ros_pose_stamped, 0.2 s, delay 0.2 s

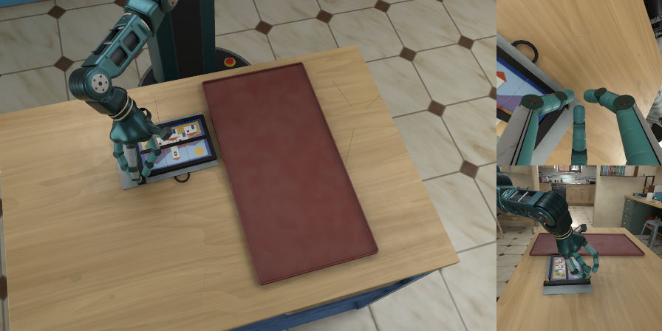R 434 -430 55, 49 -29 -82, -9 -95 29, 17, tips 0 -17 152, 15 8 152, -15 8 152. Base. Camera 907 -517 1028, -32 29 -90, 58 81 5
pose: {position: {x: 0.4335, y: -0.4299, z: 0.0552}, orientation: {x: 0.954, y: -0.006, z: 0.259, w: 0.152}}
gripper: {position: 0.0172}
thumb: {thumb_x: 0.0000, thumb_y: -0.0171, thumb_z: 0.1521}
index: {index_x: 0.0145, index_y: 0.0084, index_z: 0.1519}
middle: {middle_x: -0.0146, middle_y: 0.0084, middle_z: 0.1521}
base: {forward: 0.0000, left: 0.0000, turn_left: 0.000}

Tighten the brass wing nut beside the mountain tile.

pose: {position: {x: 0.4342, y: -0.4301, z: 0.0519}, orientation: {x: 0.954, y: -0.006, z: 0.259, w: 0.150}}
gripper: {position: 0.0177}
thumb: {thumb_x: 0.0000, thumb_y: -0.0175, thumb_z: 0.1520}
index: {index_x: 0.0147, index_y: 0.0089, index_z: 0.1521}
middle: {middle_x: -0.0148, middle_y: 0.0089, middle_z: 0.1523}
